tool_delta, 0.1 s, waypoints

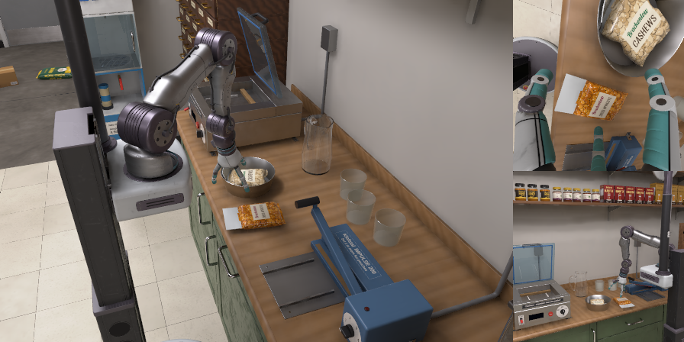R -71 806 1187, 15 96 23, 98 -17 7, 119, tips 0 -68 123, 60 35 123, -60 35 123. Camera 939, 0 55 84, 100 0 0

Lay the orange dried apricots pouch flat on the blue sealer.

R458484491501498465500t500500500i500500500m500500500
